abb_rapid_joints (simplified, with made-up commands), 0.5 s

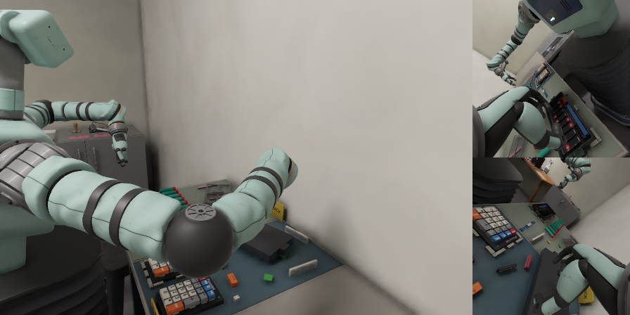R joints 46 80 -32 98 140 -84 -34, 479 -316 914, 0 0 -100, 18 98 0, 41, tips 13 3 98, 12 76 98, 6 37 62. L joints 56 86 -39 128 141 -77 -25, 361 198 955, 0 0 -100, 14 99 0, 17, tips 14 -19 91, 14 -60 92, 5 -37 62. Torso joints 197. Base. Camera 22 -784 1297, 64 71 -30, 75 -67 2
T_ROB_R: MoveAbsJ [46.0,80.0,-31.6,97.9,139.7,-84.5,-33.9], v10, fine, tool0;
T_ROB_R: g_MoveTo 41.2;
T_ROB_R: Set_thumb [12.8,2.7,97.6];
T_ROB_R: Set_index [12.4,76.2,98.1];
T_ROB_R: Set_middle [5.5,36.9,62.5];
T_ROB_L: MoveAbsJ [55.6,85.5,-38.6,128.4,140.6,-76.9,-25.2], v10, fine, tool0;
T_ROB_L: g_MoveTo 16.5;
T_ROB_L: Set_thumb [14.1,-19.3,90.6];
T_ROB_L: Set_index [14.0,-60.0,91.9];
T_ROB_L: Set_middle [5.0,-36.8,62.1];
Set_torso [197.3];
Set_base [0.0,0.0,0.0];

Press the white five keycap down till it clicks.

Stop;
